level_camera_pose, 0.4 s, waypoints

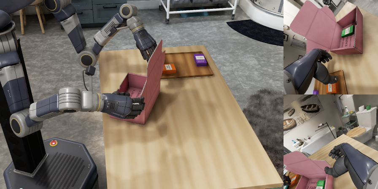R -21 722 925, 45 42 79, 87 0 -50, 39, tips 15 20 124, 21 74 126, 4 74 125, -13 75 122, -28 77 109. L 36 818 1323, 28 96 1, -38 10 92, 62, tips 15 -8 124, 21 -86 125, 4 -85 126, -12 -86 121, -28 -90 109. Base. Camera 1783, 1 61 79, 100 -1 0
R495681481545542579587500450039t500500500i500500500m500500500r500500500l500500500 L509705581528596501462510592062t500500500i500500500m500500500r500500500l500500500 B500500500

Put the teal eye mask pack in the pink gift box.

Rl499500500 L515706597518598505426510566063l500499500
